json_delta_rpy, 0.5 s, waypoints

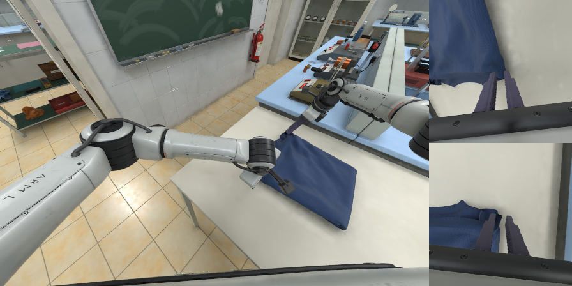R 651 -409 850, 25 19 -95, 66 -75 2, 22. L 413 -190 849, 30 -29 -91, -59 69 -42, 17. Base. Head -3 48. Camera 149 -4 1332, 67 -4 -74, -5 -100 0

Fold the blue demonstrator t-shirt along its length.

{"right": {"position": {"x": -1.6, "y": 9.2, "z": 28.4}, "rotation": {"roll": -4.3, "pitch": 1.2, "yaw": -12.6}, "grip": 0.20}, "left": {"position": {"x": 5.4, "y": 2.0, "z": 29.6}, "rotation": {"roll": 2.4, "pitch": 0.8, "yaw": -13.2}, "grip": 0.20}}
